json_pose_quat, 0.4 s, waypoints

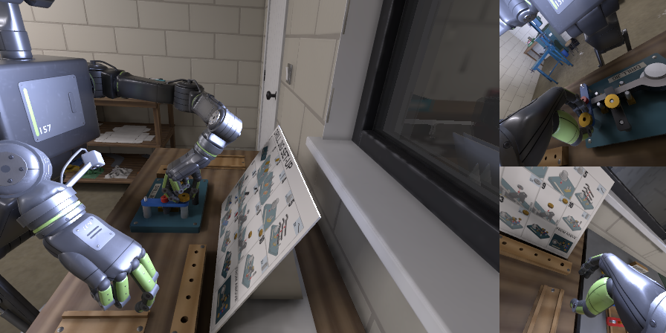R 504 -341 123, -1 0 -100, 100 0 -1, 50, tips 15 14 124, 24 79 125, 6 79 125, -10 41 66, -21 39 59. L 447 -9 88, 0 0 -100, 88 47 0, 23, tips 17 -27 124, 24 -65 125, 6 -65 125, -10 -43 56, -22 -42 51. Base. Camera 730 -585 478, -17 89 -43, 98 21 6
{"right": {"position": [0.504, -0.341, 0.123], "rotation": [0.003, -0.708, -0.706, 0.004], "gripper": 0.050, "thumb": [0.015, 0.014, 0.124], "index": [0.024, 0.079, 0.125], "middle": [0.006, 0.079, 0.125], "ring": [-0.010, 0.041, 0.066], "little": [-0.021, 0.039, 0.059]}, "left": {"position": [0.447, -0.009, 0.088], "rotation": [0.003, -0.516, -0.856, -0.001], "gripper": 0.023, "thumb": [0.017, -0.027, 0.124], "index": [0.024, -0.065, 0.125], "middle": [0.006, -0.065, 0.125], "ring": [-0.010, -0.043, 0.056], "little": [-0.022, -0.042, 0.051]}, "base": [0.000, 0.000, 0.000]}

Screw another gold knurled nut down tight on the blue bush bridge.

{"right": {"position": [0.504, -0.342, 0.122], "thumb": [0.015, 0.013, 0.124], "middle": [0.006, 0.080, 0.125], "ring": [-0.010, 0.040, 0.065]}, "left": {"rotation": [0.002, -0.416, -0.909, -0.005], "gripper": 0.030, "thumb": [0.017, -0.024, 0.124], "index": [0.024, -0.069, 0.125], "middle": [0.006, -0.069, 0.125], "ring": [-0.011, -0.042, 0.056], "little": [-0.021, -0.042, 0.051]}}
